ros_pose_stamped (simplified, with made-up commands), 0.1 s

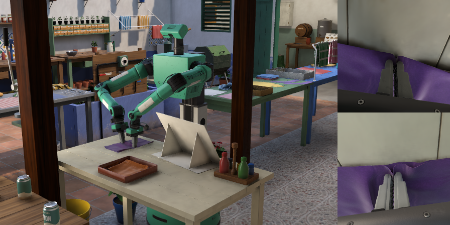R 528 -94 16, 0 24 -97, -100 4 1, 3. L 537 24 14, -1 -6 -100, 100 -4 0, 3. Base. Camera 2434 1944 887, -74 -63 -24, -65 76 -1
right_pose: {position: {x: 0.5284, y: -0.0941, z: 0.0156}, orientation: {x: -0.689, y: 0.715, z: 0.084, w: 0.083}}
right_gripper: {position: 0.0032}
left_pose: {position: {x: 0.5369, y: 0.0239, z: 0.0139}, orientation: {x: 0.719, y: 0.694, z: -0.024, w: 0.021}}
left_gripper: {position: 0.0035}
base: {forward: 0.0000, left: 0.0000, turn_left: 0.000}

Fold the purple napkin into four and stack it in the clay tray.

right_pose: {position: {x: 0.5279, y: -0.0944, z: 0.0137}, orientation: {x: -0.688, y: 0.716, z: 0.085, w: 0.081}}
right_gripper: {position: 0.0055}
left_pose: {position: {x: 0.5368, y: 0.0246, z: 0.0131}, orientation: {x: 0.719, y: 0.694, z: -0.024, w: 0.021}}
left_gripper: {position: 0.0056}
